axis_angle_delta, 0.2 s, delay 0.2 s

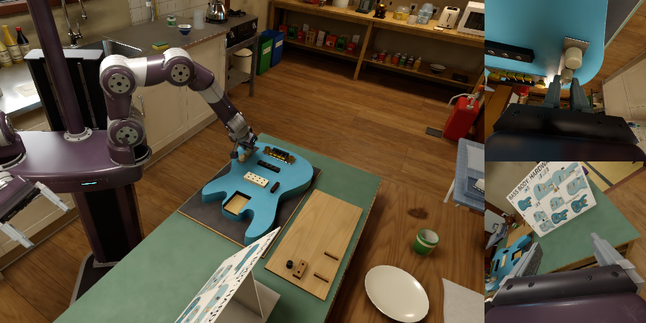R 378 43 1089, 48 72 -49, 64 -68 -37, 94. L -101 610 942, -45 36 -82, -62 -78 0, 21. Base. Camera 921 383 1684, -77 16 -61, 15 99 6

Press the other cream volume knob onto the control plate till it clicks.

right position: 0.0 -0.1 0.0; rotation: -0.59 -0.81 0.03 0.1
left position: 0.1 -0.2 -1.0; rotation: -0.82 -0.55 -0.17 0.2; gripper: 0.0
base: 0.0 0.0 0.0
